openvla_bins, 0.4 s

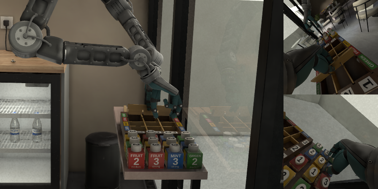R 76 66 1597, -4 97 22, 96 -2 27, 42, tips 15 18 124, 24 75 125, 6 76 125, -10 40 66. L 37 53 1961, -1 98 19, -7 -19 98, 0, tips 16 -39 125, 24 -55 125, 7 -53 126, -10 -43 56. Base. Camera 582, 4 -97 -22

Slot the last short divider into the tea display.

128 128 128 128 128 128 113 128 128 128 128 128 128 128 128 128 128 128 128 128 134 129 129 137 123 0 128 128 128 128 128 128 128 128 128 128 128 128 128 128 128
